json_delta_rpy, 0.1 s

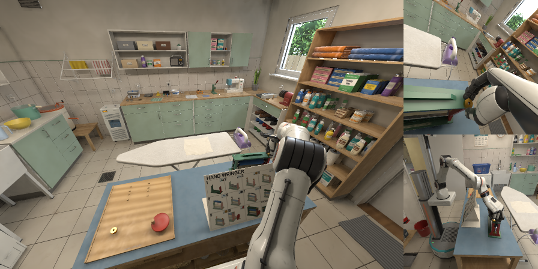R 646 -490 202, -1 0 -100, 82 -57 -1, 19, tips 13 46 176, 38 82 178, 16 91 178, -14 60 88, -31 58 79. Base. Camera 30 135 816, 83 -18 -53, -21 -98 0

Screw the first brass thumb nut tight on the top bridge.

{"arm": {"grip": 0.04, "thumb": {"thumb_x": 2.4, "thumb_y": 0.3, "thumb_z": -0.1}, "index": {"index_x": -2.2, "index_y": 1.5, "index_z": 0.0}, "middle": {"middle_x": -2.1, "middle_y": -1.1, "middle_z": 0.0}}}
